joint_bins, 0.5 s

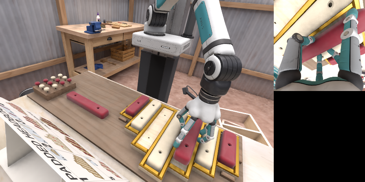R joints -43 55 76 0 49 -47, 534 437 90, 0 0 -100, 0 100 0, 52, tips 0 -34 146, 99 -33 141, 20 28 147, -20 28 146, -96 -32 141. Torso joints 718. Base. Camera 961 424 474, -73 -41 -54, -54 84 9

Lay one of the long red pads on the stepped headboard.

128 136 125 128 123 128 60 128 128 128 128 128 128 128 128 128 128 128 128 128 128 128 128 128 128 128
